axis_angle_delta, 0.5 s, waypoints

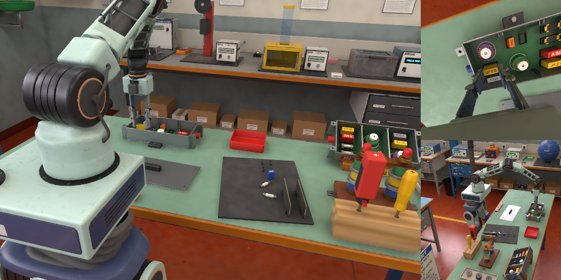R 599 152 62, 0 0 -100, -1 -100 0, 39. Base. Camera -426 -371 555, 87 20 -45, 24 -97 3

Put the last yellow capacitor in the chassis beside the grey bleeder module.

position: 0.0 0.0 -1.2; rotation: 0.29 -0.95 -0.07 0.1; gripper: 3.0
base: 0.0 0.0 0.0
